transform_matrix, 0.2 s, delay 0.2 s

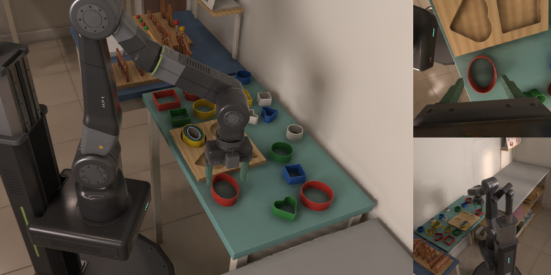R 414 8 59, 0 0 -100, 92 40 0, 81. Base. Camera 480 -819 877, -11 76 -64, 98 18 4
matrix: -0.399 0.917 -0.001 0.414 0.917 0.399 0.003 0.008 0.003 0.001 -1.000 0.059; gripper: 0.081
base: 0.000 0.000 0.000

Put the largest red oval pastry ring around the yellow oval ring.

matrix: -0.391 0.920 -0.001 0.414 0.920 0.391 0.003 0.010 0.003 0.000 -1.000 0.041
